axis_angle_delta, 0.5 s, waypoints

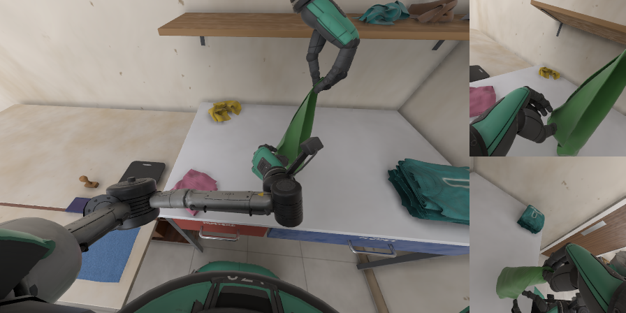R 468 -134 1194, -8 3 -100, -30 -95 0, 0, tips 16 48 121, 22 58 126, 4 53 123, -12 51 122, -27 53 109. L 429 -90 995, 65 -50 -57, -61 -79 1, 22, tips 15 -28 125, 21 -65 125, 4 -65 125, -13 -66 121, -28 -68 110. Base. Head 6 46. Camera 109 8 1353, 64 7 -76, 10 -99 -1

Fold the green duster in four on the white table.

right position: 0.0 0.1 0.0; thumb: 0.2 1.9 -1.1; index: -0.2 -1.8 -0.8; middle: 0.0 -0.4 -0.2; ring: 0.0 0.0 0.0; little: 0.0 0.0 0.0
left position: 2.6 0.1 -0.4; rotation: -0.38 -0.65 -0.65 0.2; thumb: 0.0 0.0 -0.1; index: 0.0 0.0 0.0; middle: 0.0 -0.1 0.0; ring: 0.0 0.0 0.0; little: 0.0 0.0 0.0
base: 0.0 0.0 0.0
